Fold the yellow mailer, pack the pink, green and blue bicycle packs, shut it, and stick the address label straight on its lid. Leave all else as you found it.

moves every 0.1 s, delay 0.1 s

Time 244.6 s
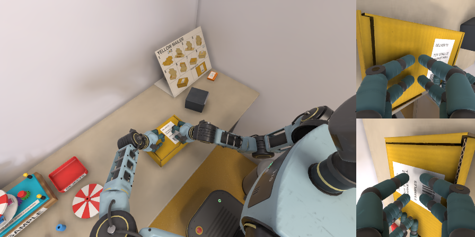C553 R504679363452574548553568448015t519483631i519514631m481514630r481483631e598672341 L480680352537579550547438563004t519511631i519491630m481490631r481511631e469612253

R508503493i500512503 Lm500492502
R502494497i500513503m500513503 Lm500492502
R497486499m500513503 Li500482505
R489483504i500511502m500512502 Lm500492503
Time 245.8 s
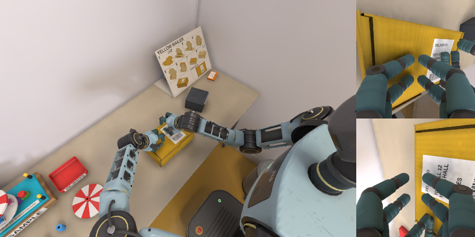C553 R487674372453575547553567448018t519483631i519518631m481517631r481483631e583666344 L480680352537579550548438563005t519511631i519491631m481490631r481511631e469612253

R498517503 Li500479505m500491502
R506513495
R514507488
R519505484i500503501m500504501 Li500479505
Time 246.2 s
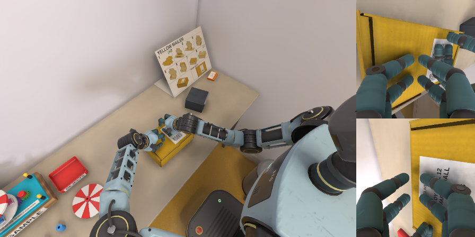C553 R487679373453574547553567448014t519483631i519513630m481512630r481483631e583666345 L480680352537579550548438563005t519511631i519490631m481489631r481511631e469612253

R521504482i500505502m500506502
R521503482i500506502m500507502 Li500478505
R520503481i500507502m500508502e516509489
R521503482i500508503m500509503
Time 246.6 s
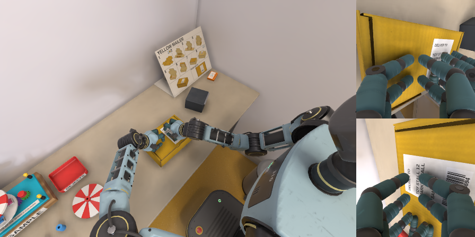C553 R494679366452574547553567448013t519483631i519513630m481512630r481483631e589669343 L480680352537579550548438563005t519511631i519490631m481489631r481511631e469612253

R521503481i500509503m500510503
R521504481i500509503m500510503
R520504483i500509503m500510503 Li500477505
R514504488i500510503m500511503 Lm500492503
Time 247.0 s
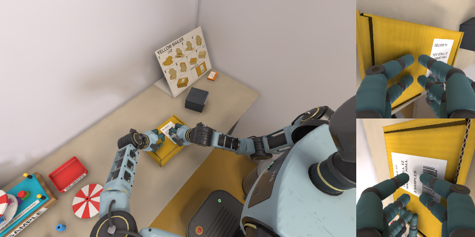C553 R499679360452574548553567448014t519483631i519514630m481513630r481483631e594672339 L480680352537579550548438562005t519511631i519490631m481489631r481511631e469612253

Ri500511503
Rm500512503
Ri500512503
Rm500513503
Ri500513503 Li500477504
Rm500514503 Li500476504
R501501500t500495500i500520502m500520502r500494500 L502505501t500506500i500470503m500486502r500506500
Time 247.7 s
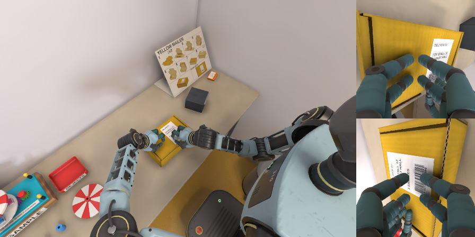C553 R503679357452574547553567448015t519483631i519514631m481514630r481483631e597673338 L480679352537579550548438562005t519511631i519490631m481489631r481511631e469612253

R502490500t500486500i500531500m500532500r500485500 L502493500t500518500i500456499m500471500r500518500
R504477502i500533499m500534499 L500480497499499500500t500519500i500450496m500466498r500519500
R509473507501498500500t500491500i500530498m500531498 L497475489499498500500i500452495m500467498e497483485
R514475513501496502500i500517498m500518498r500496500e506500508 L494476480500496499500i500462493m500480497e497482478
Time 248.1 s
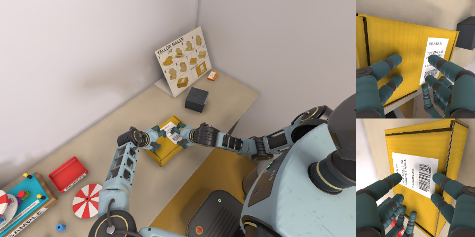C553 R503675358453574547553567448051t519471631i519538631m481538631r481471631e595672339 L480675352536579549548439563048t519528631i519464631m481465631r481526631e469611253

R522481521502494503500i500496500m500496500e521503513 L493479470500495499500i500478495m500504500e497485468
R530486529503492504500i500486501m500485501e533504517 L491481462501494499500i500505501m500513501e498489458
R537488536504490505500i500485501m500484501e545502523 L488483454501493499500i500524505m500514501r500501500
R540489541504489505500i500490501e555496532 L486483449501492499500i500528505
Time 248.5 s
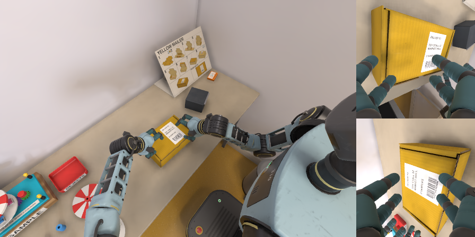C553 R509668364447572545554569453057t519469631i519542630m481542630r481469631e601673343 L477669344534578552544438565077t519531631i519439627m481460631r481531631e468605242

R542489543504489505500e563487541 L485483446501491499500i500522502
R543488544504489505500m500497500e571474550 L485483446500491499500
R543488544504489506500e578460551 L485484445500491499500
R541488541504489505500e577451543 L486485448500492499500
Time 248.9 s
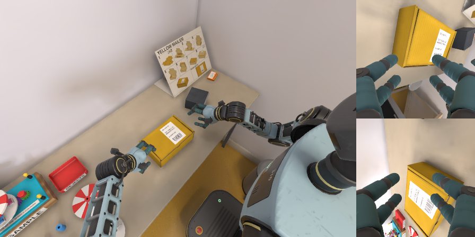C553 R523665378437566541556575464047t519469631i519532631m481532631r481469631e623669355 L471663326529577557536436568049t519531631i519466631m481468631r481531631e470603222

R528491528503492504500e554461527 L490489463500494499500
R514495513
hold
L499500500500500500500
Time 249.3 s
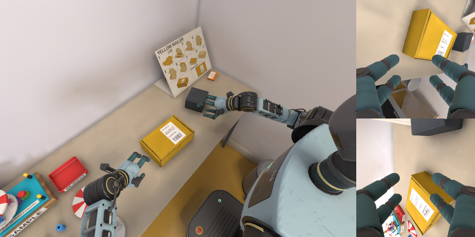C553 R534661389430561536555579472047t519469631i519532631m481531631r481469631e644656366 L467659312525577559530436571047t519531631i519468631m481468631r481531631e475604208

L500500500
R502500499500500500500
hold
hold
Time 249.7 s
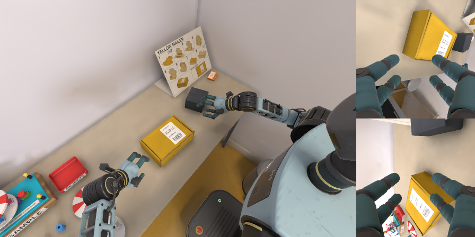C553 R534661389430561536555579472047t519469631i519532631m481531631r481469631e644656366 L466659312525577559530436571047t519531631i519468631m481468631r481531631e475604207

hold
hold
R501499499
R502499499
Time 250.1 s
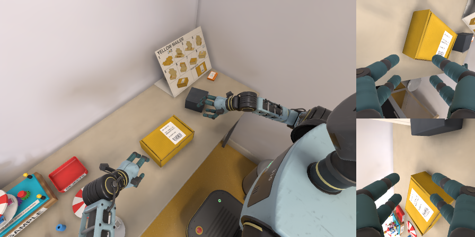C553 R534661389430562536555579472047t519469631i519532631m481531631r481469631e644656366 L466659312525577559530436571047t519531631i519468631m481468631r481531631e475604207

R502499499
hold
hold
hold
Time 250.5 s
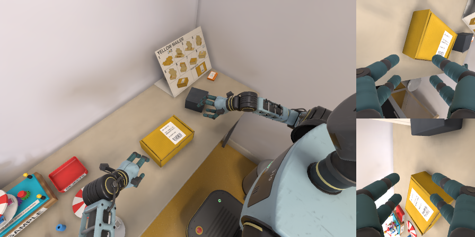C553 R534661389430562536555579472047t519469631i519532631m481531631r481469631e644656366 L466659312525577559530436571047t519531631i519468631m481468631r481531631e475604207

hold
hold
hold
hold
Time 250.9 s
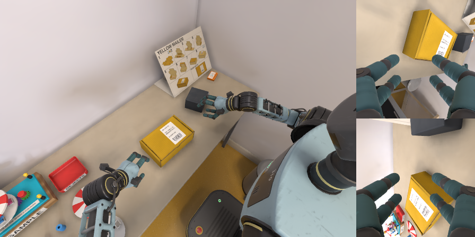C553 R534661389430562536555579472047t519469631i519532631m481531631r481469631e644656366 L466659312525577559530436571047t519531631i519468631m481468631r481531631e475604207

hold
hold
hold
hold
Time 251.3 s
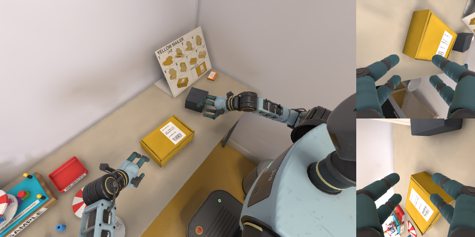C553 R534661389430562536555579472047t519469631i519532631m481531631r481469631e644656366 L466659312525577559530436571047t519531631i519468631m481468631r481531631e475604207

done
